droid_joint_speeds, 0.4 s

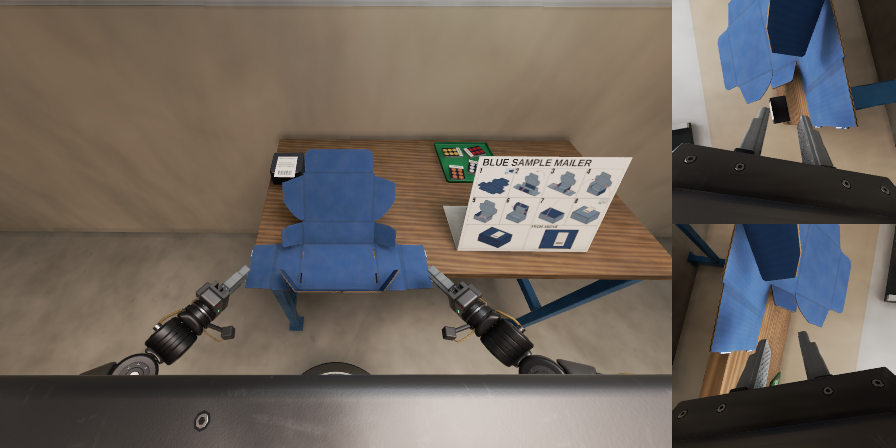R joints 1 59 -70 114 40 0 106, 407 -267 84, 85 48 -21, 0 39 92, 36. L joints -9 54 -52 114 28 0 103, 409 251 84, 84 -50 -21, 0 38 -92, 36. Torso joints 845. Base. Head 0 54. Camera 123 0 711, 59 0 -81, 0 -100 0

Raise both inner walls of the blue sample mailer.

[-0.47, -0.74, 0.21, -0.50, 0.79, 0.37, 0.37, 0.67, -0.39, -0.77, 0.15, -0.47, 0.69, 0.53, 0.29, 0.67, 0.001, 0.000, 0.000, 0.000, 0.00, 0.00]
